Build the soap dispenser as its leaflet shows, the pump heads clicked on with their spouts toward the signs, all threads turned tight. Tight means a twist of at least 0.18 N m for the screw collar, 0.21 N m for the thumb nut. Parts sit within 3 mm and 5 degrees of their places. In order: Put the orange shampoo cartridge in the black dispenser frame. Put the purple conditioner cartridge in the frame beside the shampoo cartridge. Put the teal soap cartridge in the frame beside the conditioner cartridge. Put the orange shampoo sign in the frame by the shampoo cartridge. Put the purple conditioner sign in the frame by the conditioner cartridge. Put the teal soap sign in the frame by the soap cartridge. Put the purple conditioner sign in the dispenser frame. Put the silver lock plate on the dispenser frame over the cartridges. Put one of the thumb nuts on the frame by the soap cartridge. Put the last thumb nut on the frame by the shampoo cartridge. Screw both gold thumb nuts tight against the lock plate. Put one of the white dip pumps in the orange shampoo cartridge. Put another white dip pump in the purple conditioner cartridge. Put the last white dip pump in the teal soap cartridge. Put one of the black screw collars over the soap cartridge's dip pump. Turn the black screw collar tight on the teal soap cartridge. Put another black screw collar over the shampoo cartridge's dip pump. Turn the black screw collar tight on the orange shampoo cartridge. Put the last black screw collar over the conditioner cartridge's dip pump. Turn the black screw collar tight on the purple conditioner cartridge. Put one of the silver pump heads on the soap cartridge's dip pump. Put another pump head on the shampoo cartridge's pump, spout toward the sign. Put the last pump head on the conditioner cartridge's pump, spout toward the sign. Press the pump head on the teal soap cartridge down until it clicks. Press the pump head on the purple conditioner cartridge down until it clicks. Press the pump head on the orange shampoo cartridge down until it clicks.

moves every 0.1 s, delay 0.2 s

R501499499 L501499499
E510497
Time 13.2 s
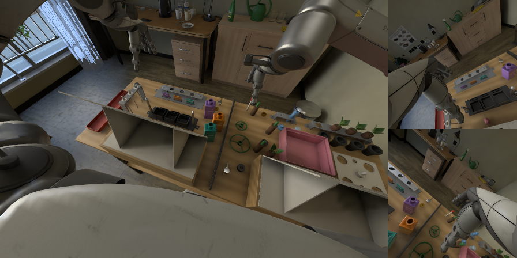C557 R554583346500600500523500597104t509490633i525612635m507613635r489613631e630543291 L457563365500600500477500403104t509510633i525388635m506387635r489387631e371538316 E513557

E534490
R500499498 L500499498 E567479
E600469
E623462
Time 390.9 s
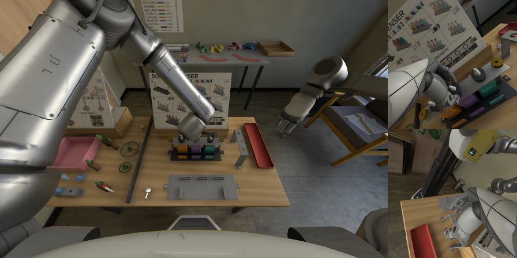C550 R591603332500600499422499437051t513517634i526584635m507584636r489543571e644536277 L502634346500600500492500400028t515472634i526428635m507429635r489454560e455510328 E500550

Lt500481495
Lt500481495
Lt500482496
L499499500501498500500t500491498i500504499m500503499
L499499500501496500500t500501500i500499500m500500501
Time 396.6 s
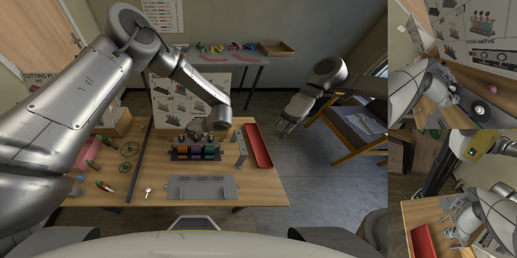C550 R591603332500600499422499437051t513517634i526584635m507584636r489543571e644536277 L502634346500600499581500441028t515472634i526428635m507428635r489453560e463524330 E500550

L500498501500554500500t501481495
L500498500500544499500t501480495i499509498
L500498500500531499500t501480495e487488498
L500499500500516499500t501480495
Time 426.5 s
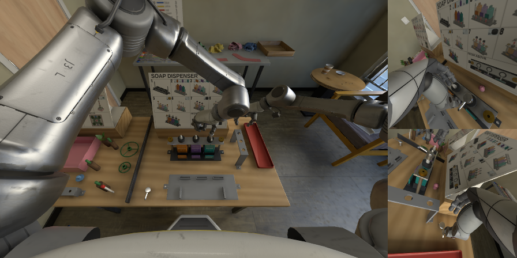C550 R568639374499600498409500541044t514520634i525581635m507581635r489543571e632557297 L510615344509600504593493463041t514478634i526421636m506421635r489457569e464513326 E500550

R498527501502503500500 L439490491496464501500e450497503
R500514498 L438489491496463501500e446498500
L437490491496463501500e443500497
L437491492497464502500
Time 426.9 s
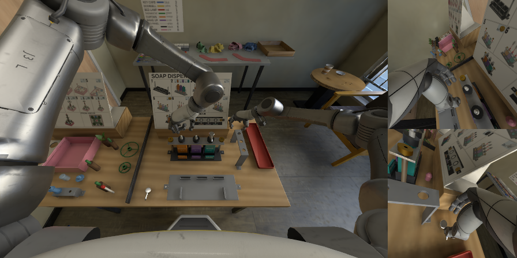C550 R566655378499600499414500551044t514520634i525581635m507581635r489543571e627566300 L485610341507600503599492515041t514478634i526421636m506421635r489457571e443510328 E500550

L437491492497464502500
L437490492497463501500
L437490491497463501500e442501479
L438490491497464502500e446500475
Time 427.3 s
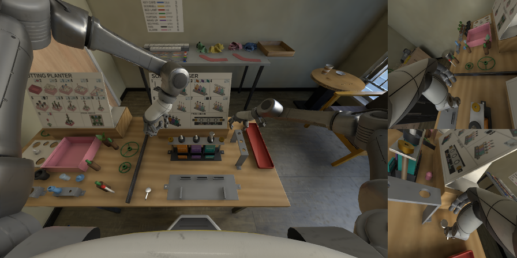C550 R566655378499600500414500551044t514520634i525581635m507581635r489543571e627567300 L459606338505600502577495564041t514478634i526421636m506421635r489457571e418508325 E500550

L439490492498464502500e445502470
L439490492498464501500e442511466
L439491492498465501500e445513462
L441492492499466502500
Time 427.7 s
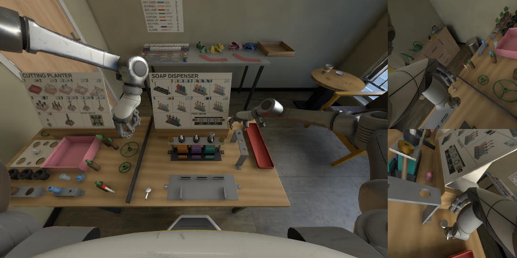C550 R566655378499600500414499551044t514520634i525581635m507581635r489543571e628567300 L433602335502600501533498594041t514478634i526421636m506421635r489457571e392508313 E500550

L448495492499470502500
L466504495499480501500e475517480
L484512497500490501500
L495510499500496501500
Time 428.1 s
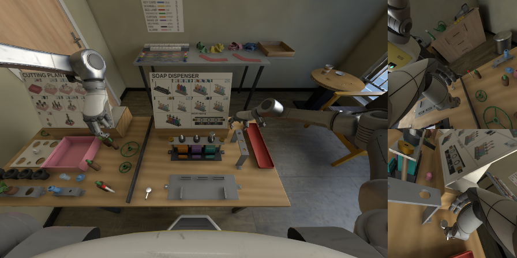C550 R566655378499600500414500551044t514520634i525581635m507581635r489543571e628567301 L409599333501600500486500599041t514478634i526421636m506421635r489457571e371512296 E500550

hold
hold
L501499498
hold
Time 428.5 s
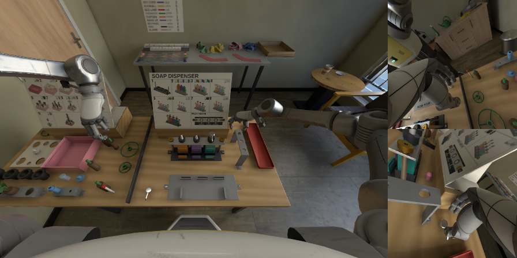C550 R566655378499600500414500551044t514520634i525581635m507581635r489543571e628567300 L407603332500600499480501598041t514478634i526421636m506421635r489457571e367516293 E500550

hold
L501500499
R501499499 L502500499
R501499499
